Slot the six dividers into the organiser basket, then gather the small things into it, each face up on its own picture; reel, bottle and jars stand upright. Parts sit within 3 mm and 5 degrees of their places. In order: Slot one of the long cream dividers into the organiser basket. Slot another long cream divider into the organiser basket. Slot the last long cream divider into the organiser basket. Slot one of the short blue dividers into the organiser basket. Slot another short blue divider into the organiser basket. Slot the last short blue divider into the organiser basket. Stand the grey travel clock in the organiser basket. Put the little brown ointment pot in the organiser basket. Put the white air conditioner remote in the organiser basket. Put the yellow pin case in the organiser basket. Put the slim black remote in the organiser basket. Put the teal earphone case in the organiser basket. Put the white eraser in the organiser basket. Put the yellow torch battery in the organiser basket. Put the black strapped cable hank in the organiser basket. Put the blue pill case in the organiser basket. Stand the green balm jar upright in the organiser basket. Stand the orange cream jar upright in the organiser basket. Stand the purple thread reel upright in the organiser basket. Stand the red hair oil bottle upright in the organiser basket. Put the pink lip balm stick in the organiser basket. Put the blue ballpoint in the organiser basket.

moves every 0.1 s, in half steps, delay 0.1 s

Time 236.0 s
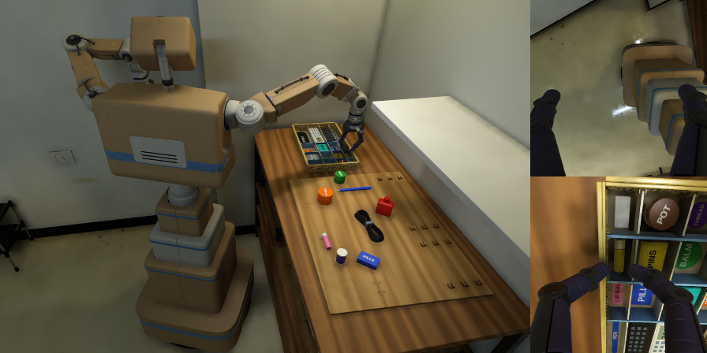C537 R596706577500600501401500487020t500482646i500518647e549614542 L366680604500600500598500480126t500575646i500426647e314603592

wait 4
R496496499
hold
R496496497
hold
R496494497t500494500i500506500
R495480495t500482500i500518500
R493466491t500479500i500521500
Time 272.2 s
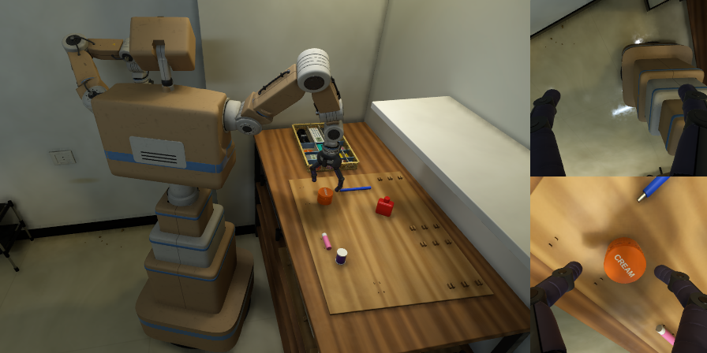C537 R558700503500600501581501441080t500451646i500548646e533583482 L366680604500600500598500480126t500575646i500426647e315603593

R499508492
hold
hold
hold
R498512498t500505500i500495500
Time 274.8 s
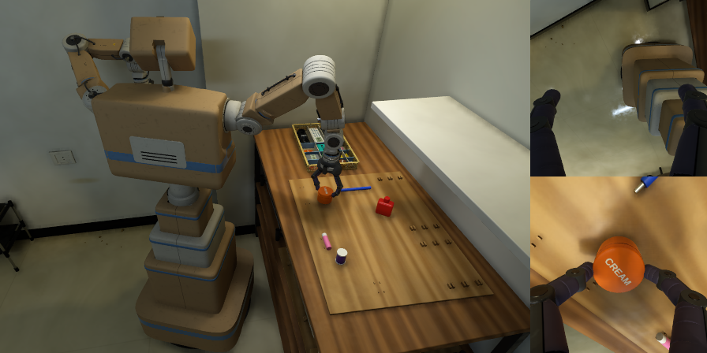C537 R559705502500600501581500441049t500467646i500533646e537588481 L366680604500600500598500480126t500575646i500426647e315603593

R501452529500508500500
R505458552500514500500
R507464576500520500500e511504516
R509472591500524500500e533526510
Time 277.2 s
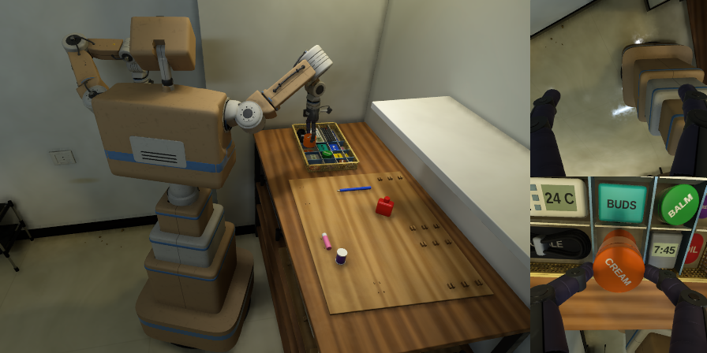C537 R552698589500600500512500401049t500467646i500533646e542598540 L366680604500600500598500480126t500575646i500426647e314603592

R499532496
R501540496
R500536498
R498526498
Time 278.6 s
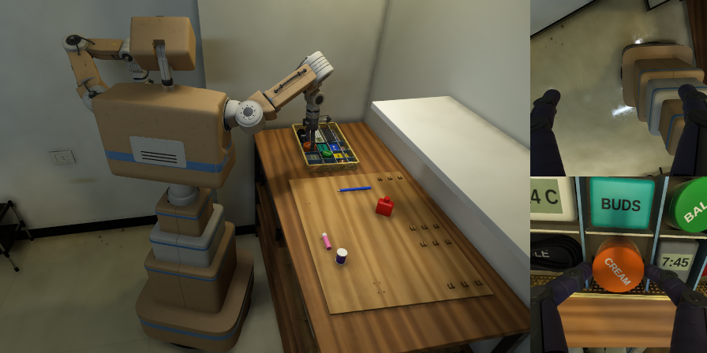C537 R552709588500600500513500401056t500463646i500536647e544604543 L366680604500600500598500480126t500575646i500426647e314603592

Rt500498500i500503500
hold
R498490498
R498476498
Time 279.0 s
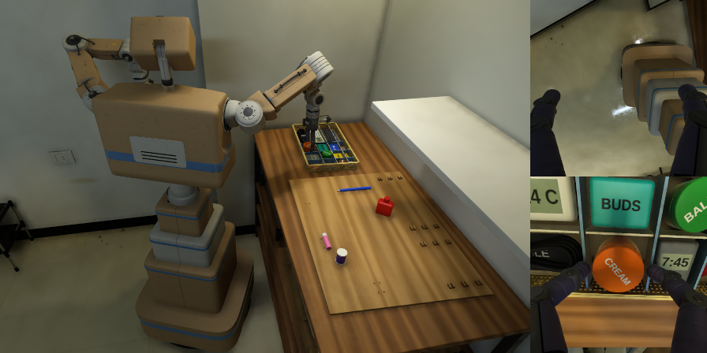C537 R552708588500600500513500401062t500460646i500539647e544604543 L366680604500600500598500480126t500575646i500426647e314603592

R498474498
hold
hold
hold
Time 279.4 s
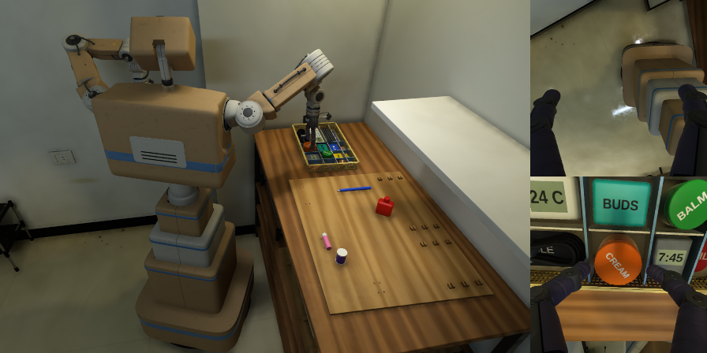C537 R552705588500600500513500401062t500460646i500539647e544602542 L366680604500600500598500480126t500575646i500426647e314603592

R499482492498504502500t500502500i500497500
R499468482496508501500t500509499i500487498
R501468462493514503500t500503500i500495500
R504474440489524504500t500511498i500485497
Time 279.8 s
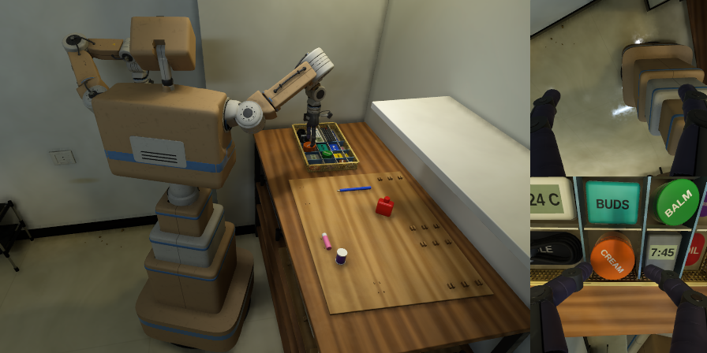C537 R552701586499600498508498400051t500465646i500533646e544600540 L366680604500600500598500480126t500575646i500426647e314603592

R509482414483534503500t500498500i500504501
R510490394477542502500
R510496386475546504500t500495501
R511498378473548501500
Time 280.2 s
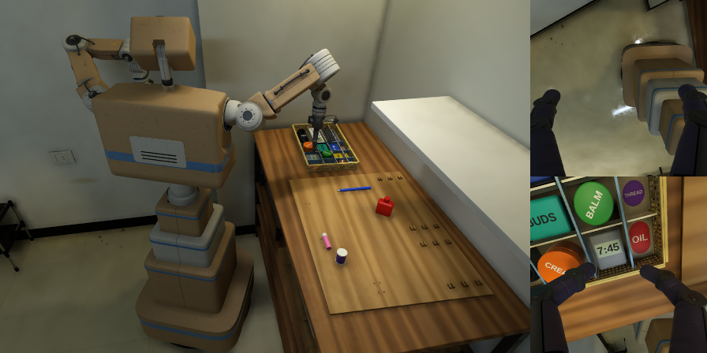C537 R555698566494599486481485403051t500465646i500533646e547598531 L366680604500600500598500480126t500575646i500426647e314603592

R511500378472546499500
R511502376470544497500
R509504378470542495500
R509504378473542493500e506504465
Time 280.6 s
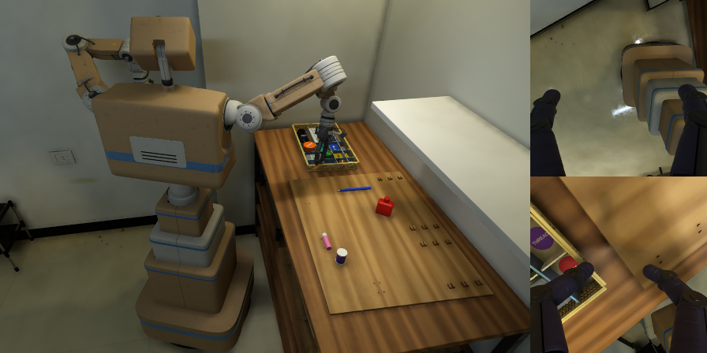C537 R558699539488595470450468420054t500464646i500535647e551600519 L366680604500600500598500480126t500575646i500426647e314603592

R508502384475538490500e500498464
R507500388480536488500e499498459
R504498395482534487500
R503498399484534487500
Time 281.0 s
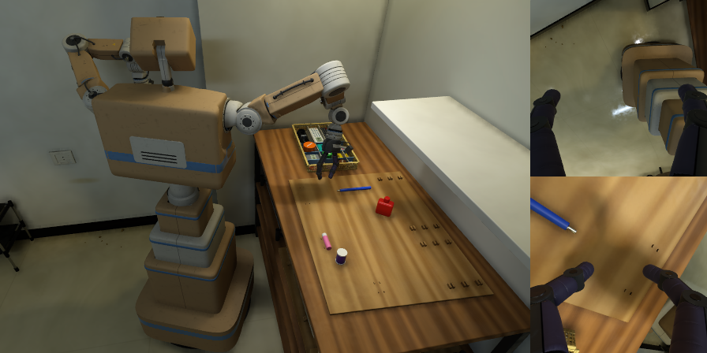C537 R560700514484590459427461443054t500464646i500535647e552600509 L366680604500600500598500480126t500575646i500426647e314603592

R503498399486534485500
R501498401491534484500
R499498400491534482500
R499496402493536483500
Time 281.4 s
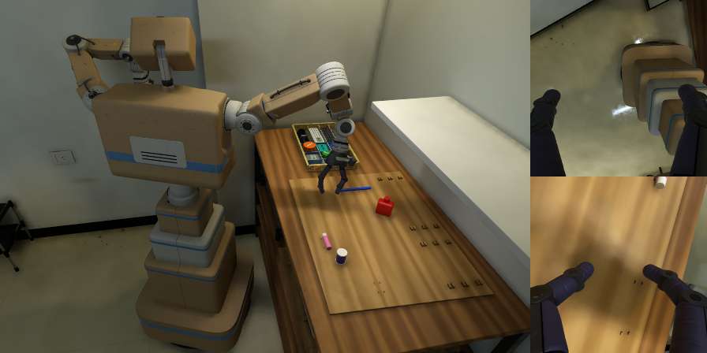C537 R561701493482588457411467468054t500464646i500535647e549597498 L366680604500600500598500480126t500575646i500426647e314603592

R497496398495540481500
R498496396497542481500
R498494396499544482500
R497494392499546480500
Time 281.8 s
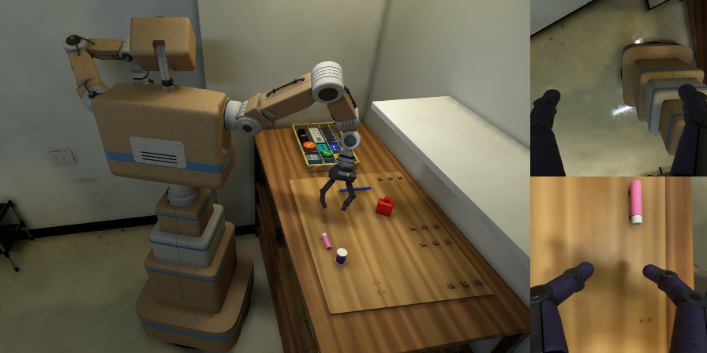C537 R562701473482589459403477494054t500464646i500535647e544594487 L366680604500600500598500480126t500575646i500426647e314603592

R494494385502548478500
R494494385503548480500
R494496385503550482500
R496496396503544484500
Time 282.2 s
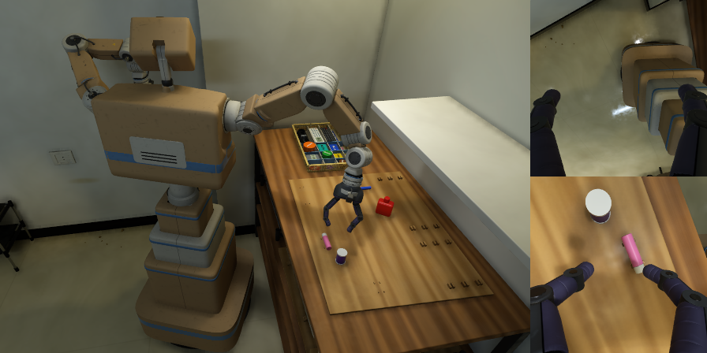C537 R562700446482593469406493534054t500464646i500535647e537593474 L366680604500600500598500480126t500575646i500426647e314603593

R495498414502536486500
R496500432500528490500
R497506459499518494500
R498510479500508498500
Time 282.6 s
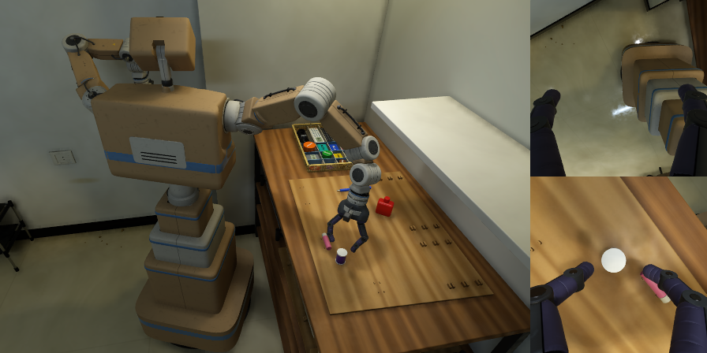C537 R561701429483595476418500557054t500464646i500535647e533597466 L366680604500600500598500480126t500575646i500426647e315603593

hold
R498500500
R498498500
hold
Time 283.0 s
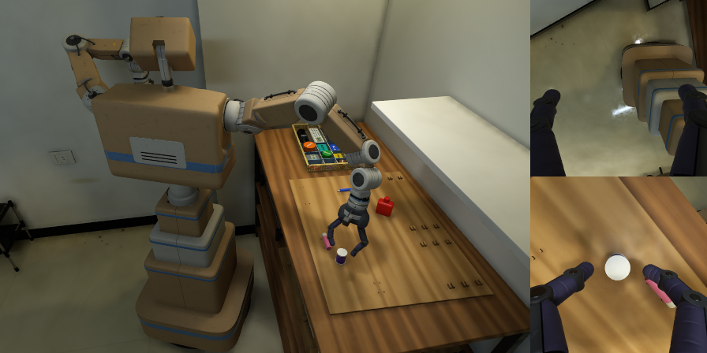C537 R561702428482596476419500559054t500464646i500535647e533599464 L366680604500600500598500480126t500575646i500426647e315603593

R498500500t500505500i500495500
R500510498500502498500
R500520498t500505500i500495500
R500522498t500505500i500495500
R498514500t500505500i500495500
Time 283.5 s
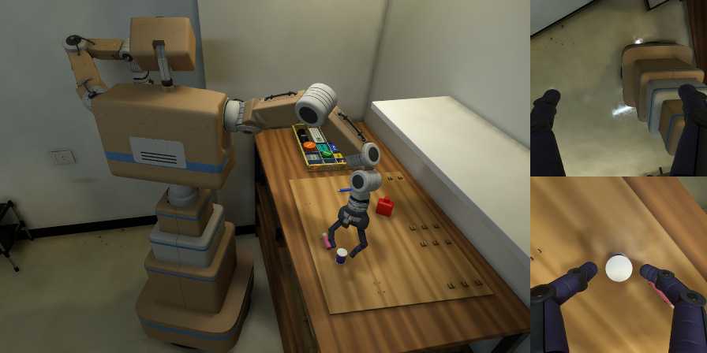C537 R562704428483596476419500559046t500468646i500531647e534601463 L366680604500600500598500480126t500575646i500426647e315603593

R498506500t500505500i500495500
R496500499t500505500i500495500
Rt500505500i500495500
Rt500505500i500495500
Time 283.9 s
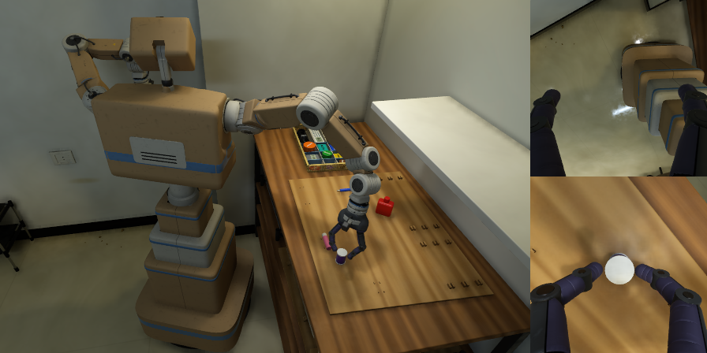C537 R562708428483596476419500559034t500475646i500525647e535603463 L366680604500600500598500480126t500575646i500426647e315603593

Rt500505500i500495500
Rt500502499i500496499
Rt500505498i500491497
Rt500508497i500486495
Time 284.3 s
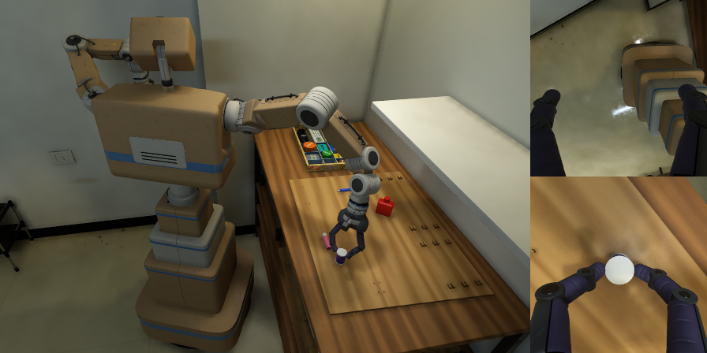C537 R562707428483596476419500559029t500478646i500523647e535603463 L366680604500600500598500480126t500575646i500426647e315603593

R498494500
R498482500t500509497i500487496
R499470506
R500468524498496500500
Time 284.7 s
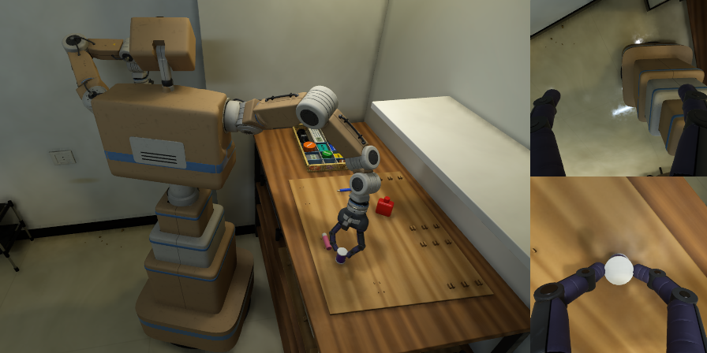C537 R562706428483596476419500559027t500478646i500522646e534602463 L366680604500600500598500480126t500575646i500426647e315603593

R502472547498494500500
R507478576500492500500
R507484599500490502500
R509490611498488502500e513482531
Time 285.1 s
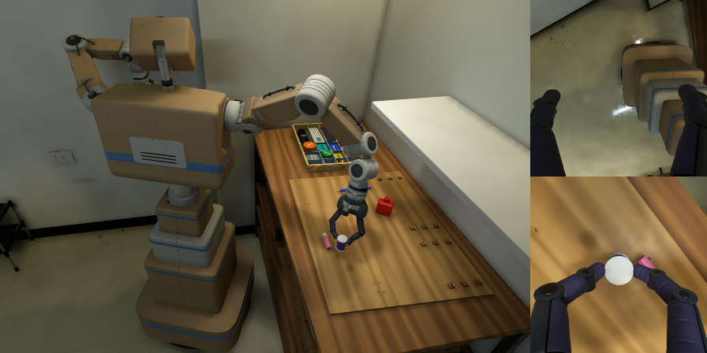C537 R563700439484595475417501556027t500478646i500522646e533595468 L366680604500600500598500480126t500575646i500426647e315603593

R510492617498486502500
R510494617500486502500
R508496619500486502500
R508496619500484500500
